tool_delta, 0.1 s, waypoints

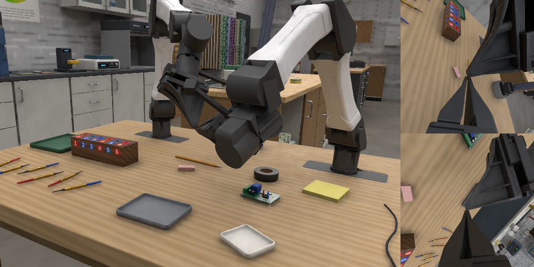R -8 154 723, -14 80 -59, 41 -49 -77, 1. L 5 164 710, -44 44 79, 57 -54 62, 5. Camera 293, 1 24 97, 100 -2 0

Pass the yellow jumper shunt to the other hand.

R500501501501500500499 L499500500500500500509
